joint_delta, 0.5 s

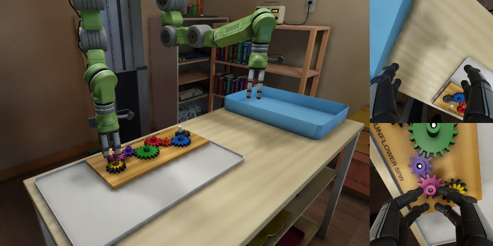R joints 20 -11 23 99 122 145 116, 397 -316 841, 0 0 -100, 97 -24 0, 27, tips 18 -23 147, 18 20 146, -18 14 144, -18 -12 144. L joints 5 4 77 28 126 140 -116, 565 239 995, 0 0 -100, 55 -84 0, 126, tips 18 74 147, 18 -74 147, -18 -74 147, -18 74 147. Torso joints 753. Camera 1119 -601 1279, -69 59 -41, 65 76 1

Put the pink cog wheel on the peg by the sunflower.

R500451727392322703322515t500493500i500509500m500516502r500483502
